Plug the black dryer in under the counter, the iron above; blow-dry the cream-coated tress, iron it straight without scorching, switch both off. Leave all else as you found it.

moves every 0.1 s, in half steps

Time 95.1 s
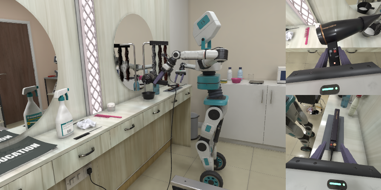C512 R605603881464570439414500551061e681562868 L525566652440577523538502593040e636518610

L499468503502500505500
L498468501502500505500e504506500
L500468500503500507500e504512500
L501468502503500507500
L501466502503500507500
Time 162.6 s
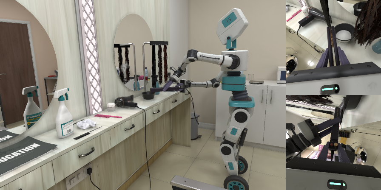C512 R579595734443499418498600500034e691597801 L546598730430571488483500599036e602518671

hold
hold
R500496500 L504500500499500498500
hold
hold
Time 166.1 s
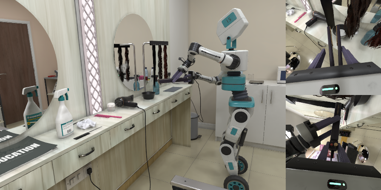C512 R599572738442501418500600501034e705592820 L568574734431572489484500599070e606503670

R504384498e464456531 L498388496
R503384497e461454526 L498388496
R503384497e458450523 L498390496
R504384498e459446521 L498390496
R502386499e456446515 L498390496
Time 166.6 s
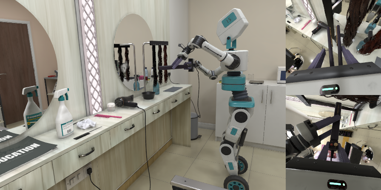C512 R599541737442501418501600500034e693578828 L568544733432572489484500599070e613491665

R502386499e457444511 L501390497
R502386499e458442508 L501390497
R500386500e455434502 L499390498
R496388500e455434498 L494392496
R490396498e457436493 L488400497
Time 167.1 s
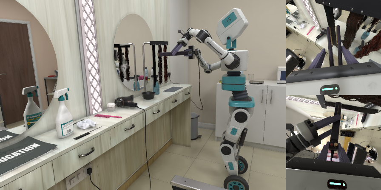C512 R599511736443501418501600501034e681559830 L567514732432572489484500599070e620482667

R477430497e466458487 L476434495
R464468498e471482480 L463472497
R453492499 L453494497
R452496500 L453500497
R455498498 L455500496
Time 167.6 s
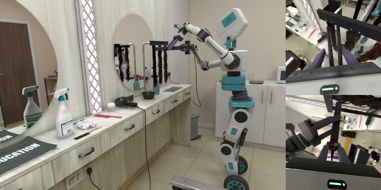C512 R590501735443500418500600500034e672553825 L558505731432572488484500599070e621481670

R458496499 L457500497
R455496498 L455500496
R458494499 L457498497
R471486500 L472486497
R489474500 L488476499
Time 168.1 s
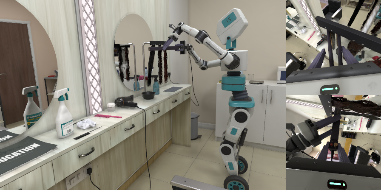C512 R579500734443500418500600500034e666550819 L547504730432572489484500599070e620483674

R499478503 L500480500
hold
hold
hold
hold
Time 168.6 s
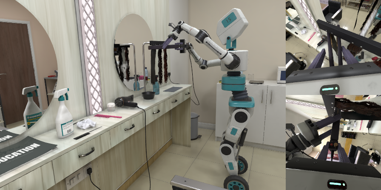C512 R579498735443500418500600500034e666548818 L547501731432572489484500599070e620483675

hold
hold
hold
hold
hold
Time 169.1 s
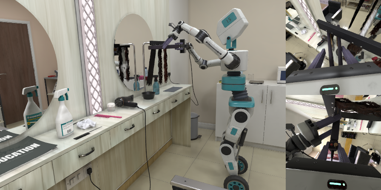C512 R579498735443500418500600500034e666548818 L547501731431572489484500599070e620483675

L499500498500500500460
L499500498500500500460
L502500499500498500460
L502498499500498500460
L502498499500500500490
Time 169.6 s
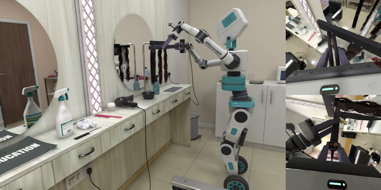C512 R579498735443500418500600500034e666548818 L546501730432572488483500599037e620483675

L503498501500500500490
L502498499500500500490
L503500501500500500490
R498500501
R498502501 L502504499
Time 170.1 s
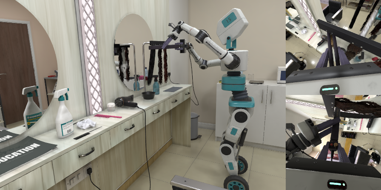C512 R579498735443500418500600500034e666548818 L546501730432572488483500599037e620483675

R498506501 L502506499
R498508501 L502510499
R499512503 L504514498
R498516501 L504518498
R498518501 L502522499
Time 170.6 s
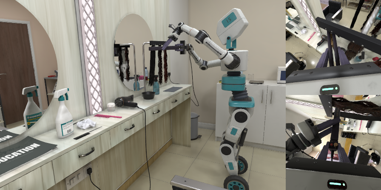C512 R579501735443500418499600500034e667551819 L546504731431571488483500599037e619484674

R498522501 L502526499
R498524501 L502528499
R498526501 L502528499
R496526502 L502530499
R496526502 L502530499
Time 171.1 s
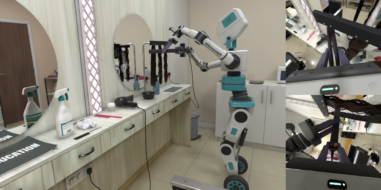C512 R579508735443500418499600500034e668556819 L546511730431571488483500599037e617486671

R496526502 L502530499
R498526501 L502528499
R496526502 L503530501
R496526502 L503530501
R496526502 L502530499
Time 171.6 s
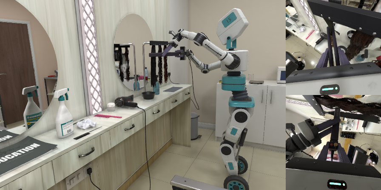C512 R579515735443500418499600500034e670560819 L546518730431571488483500599037e615488669

R498524501 L504528498
R498526501 L504530498
R496526502 L503530501
R496526502 L503530501e498504495
R496526502 L503530501
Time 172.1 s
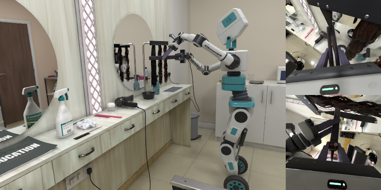C512 R579523735443500418499600500034e673565819 L546525730431571488483500599037e614490667

R496526502 L504528500
R496526502 L502530499
R496526502 L503530501
R498526501 L504530500
R498526501 L504530500
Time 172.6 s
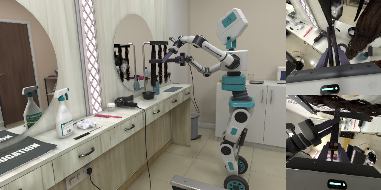C512 R579529735443499418499600500034e675569819 L546532730431571488483500599037e612492666

R496528502 L504532498
R496526502 L502530499
R496526502 L503530501
R496526502 L503530501
R496528502 L504532498
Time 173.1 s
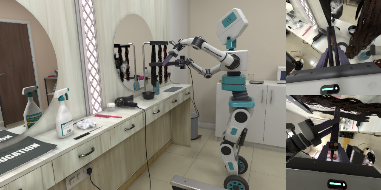C512 R579537735443500418499600500034e677574818 L546540730431571488483500599037e610495665

R496526502 L504530498
R496526502 L503530501
R496526502 L503528501
R496528502 L504532500
R496526502 L504530500
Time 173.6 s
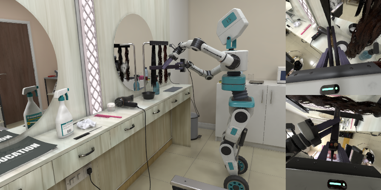C512 R579544735443499418499600500034e679578816 L546547730431571488483500599037e609498665

R496526502 L504530500
R496526502 L504530500
R496528502 L504532500
R496526502 L504530500
R496526502 L504530500
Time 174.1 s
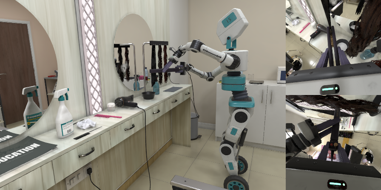C512 R579551735443499418499600500034e682582815 L546554730431571488483500599037e607500665

R496526502 L504530500
R496526502 L503530501e497504499
R496526502 L504530500
R496526502 L504530498
R496526502 L504530498
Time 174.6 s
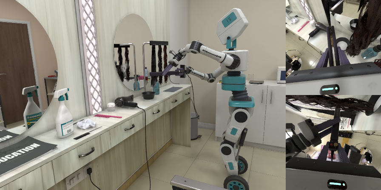C512 R579559735443499418499600500034e684585813 L546561730431571488483500598037e606503665

R496526502 L504530498
R496528502 L504532500
R496526502 L504530500
R496526502 L504530500
R496526502 L504530500
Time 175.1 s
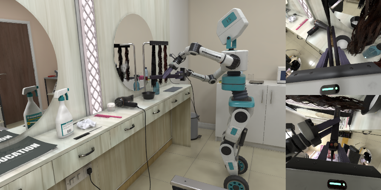C512 R579566735443499418499600500034e686588811 L546569730431571488483500598037e605506666

R496526502 L504532500
R496526502 L504530500
R496526502 L504530500
R496526502 L504530500
R496526502 L504530500
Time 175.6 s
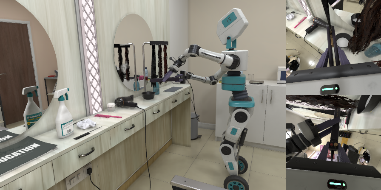C512 R579573735443499418499600500034e688591809 L546576731431571488483500598037e604509667

R496526502 L506530499
R496526502 L506530499
R496526502 L504530500
R496526502 L504530500
R496526502 L504530500
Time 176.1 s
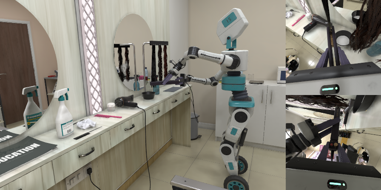C512 R579580735443499418499600500034e689594806 L546583730431571488483500598037e603513668

R496526502 L504530500e499506503
R496526502 L506530499
R496526502 L504530500
R496526502 L506532499
R496526502 L506530499
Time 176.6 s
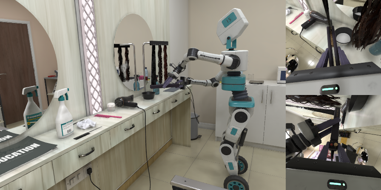C512 R579588735443499418499600500034e691596804 L546591730431571488483500598037e602516669

R496524502 L504528500
R496526502 L504530500
R496526502 L506530499
R496522502e506510484 L506528499501502497533
R496512502e504506489
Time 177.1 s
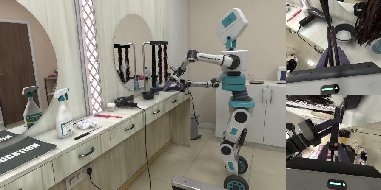C512 R579595735443499418499600500034e692598800 L546597730431571488483500598036e601519670

Re503502497
L505502502
hold
hold
hold
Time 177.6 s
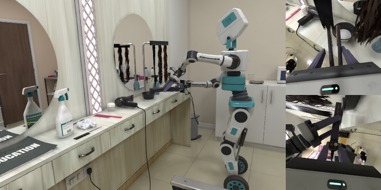C512 R578595735443500418500600500034e691598800 L547598731431572489483500599070e601520670

hold
hold
hold
hold
hold
